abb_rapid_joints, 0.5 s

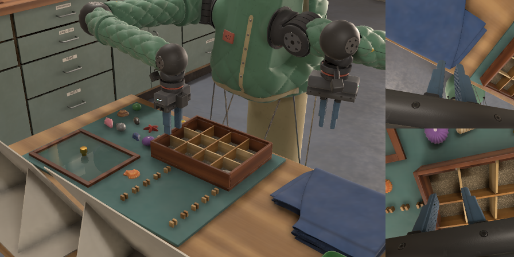R joints 97 4 -90 88 -84 91 -15, 709 255 100, 1 0 -100, -99 -16 -1, 37. L joints -13 93 33 105 99 -108 -140, 582 680 231, 0 -1 -100, 38 -92 1, 16. Torso joints 468. Base. Camera 1597 1264 822, -61 -63 -48, -72 69 0
T_ROB_R: MoveAbsJ [96.8,4.1,-89.5,87.9,-84.2,90.7,-15.2], vmax, fine, tool0;
T_ROB_R: g_MoveTo 37.2;
T_ROB_L: MoveAbsJ [-12.8,93.4,33.3,104.7,98.6,-108.3,-139.9], vmax, fine, tool0;
T_ROB_L: g_MoveTo 16.2;
Set_torso [467.5];
Set_base [0.0,0.0,0.0];

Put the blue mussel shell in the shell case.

T_ROB_R: MoveAbsJ [97.3,17.6,-90.3,98.5,-83.5,90.6,10.3], vmax, fine, tool0;
T_ROB_L: MoveAbsJ [-12.8,93.4,33.3,104.6,98.5,-108.3,-140.0], vmax, fine, tool0;
